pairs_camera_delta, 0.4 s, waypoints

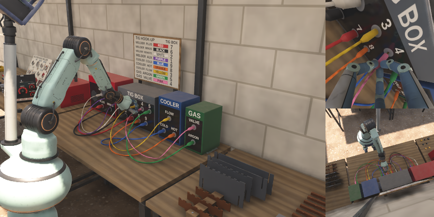R -170 10 1875, 55 41 73, 83 -22 -50, 7, tips 0 -12 145, 8 5 145, -11 6 146. Base. Camera 782, 1 -94 -33

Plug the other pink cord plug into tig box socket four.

position x=+4 y=-5 z=+2 rotation rx=-2.8 ry=+0.6 rz=+2.7 grip=-7 thumb thumb_x=+0 thumb_y=+6 thumb_z=-3 index index_x=-1 index_y=+0 index_z=-1 middle middle_x=+6 middle_y=-7 middle_z=-4 | base forward=+0 left=+0 turn_left=+0.0
